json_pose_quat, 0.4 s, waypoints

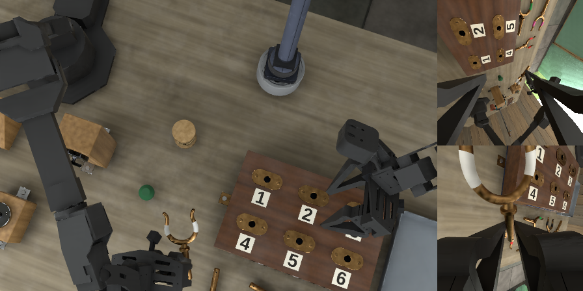R 439 -110 124, -18 53 -83, -8 83 55, 11. L 301 100 242, 35 -56 -75, 87 -12 49, 66. Camera 408 -60 961, -22 -4 -97, -20 98 1
{"right": {"position": [0.439, -0.110, 0.124], "rotation": [0.073, 0.064, -0.954, -0.282], "gripper": 0.011}, "left": {"position": [0.301, 0.100, 0.242], "rotation": [0.349, 0.747, 0.564, -0.032], "gripper": 0.066}}

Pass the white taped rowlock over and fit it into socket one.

{"right": {"position": [0.427, -0.072, 0.149], "rotation": [0.135, -0.046, -0.961, -0.236], "gripper": 0.001}, "left": {"position": [0.311, 0.067, 0.257], "rotation": [0.353, 0.741, 0.562, 0.099]}}
